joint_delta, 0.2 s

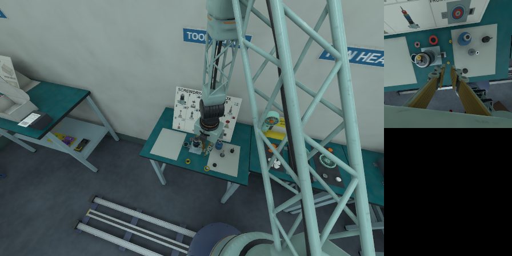R joints -32 45 134 4 1 42, 491 285 94, 0 0 -100, -25 -97 0, 20. Torso joints 225. Camera 51 232 864, 58 18 -79, 29 -96 0

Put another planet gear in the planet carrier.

R499540495497466505500
